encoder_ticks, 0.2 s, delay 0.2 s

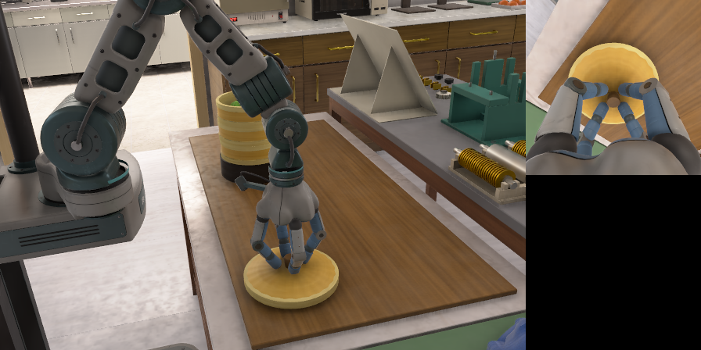R joints 72 -64 27 125 0 28 -7, 426 -201 774, 0 0 -100, 100 -1 0, 32, tips 0 -26 157, 25 0 158, 0 25 158, -26 0 157. Torso joints 541. Base. Camera 215 -960 1306, 20 89 -42, 97 -24 -5
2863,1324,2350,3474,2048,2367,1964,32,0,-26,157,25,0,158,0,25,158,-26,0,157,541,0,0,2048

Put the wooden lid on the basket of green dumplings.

2863,1324,2350,3474,2048,2367,1964,17,0,-19,157,17,0,157,0,17,157,-19,0,157,541,0,0,2048
